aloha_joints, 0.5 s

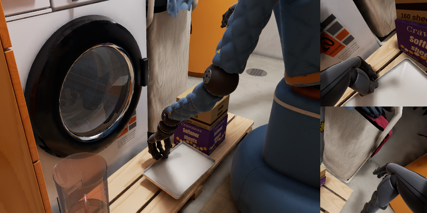R joints 62 81 -71 142 -161 63 -102, 494 -302 515, 0 0 -100, 100 0 0, 96, tips 17 -13 122, 29 106 123, 6 107 125, -18 107 121. L joints 35 17 -39 50 15 -27 25, 500 235 118, -27 -1 -96, -96 8 27, 0, tips 18 -41 121, 24 -56 123, 6 -57 123, -13 -57 121. Torso joints 23. Camera -51 1021 891, 51 -70 -50, -81 -59 1
[0.611, 0.291, -0.678, 0.867, 0.254, -0.478, 0.443, 0.00, 0.018, -0.041, 0.121, 0.024, -0.056, 0.123, 0.006, -0.057, 0.123, -0.013, -0.057, 0.121, 1.086, 1.409, -1.240, 2.484, -2.809, 1.107, -1.780, 1.00, 0.017, -0.013, 0.122, 0.029, 0.106, 0.123, 0.006, 0.107, 0.125, -0.018, 0.107, 0.121, 0.023]

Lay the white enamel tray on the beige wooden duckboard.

[0.650, 0.251, -0.690, 0.737, 0.275, -0.403, 0.416, 0.00, 0.022, -0.064, 0.110, 0.023, -0.040, 0.116, 0.006, -0.053, 0.121, -0.014, -0.055, 0.120, 1.085, 1.409, -1.240, 2.484, -2.809, 1.106, -1.780, 1.00, 0.017, -0.013, 0.122, 0.029, 0.106, 0.124, 0.006, 0.107, 0.125, -0.018, 0.107, 0.121, 0.023]
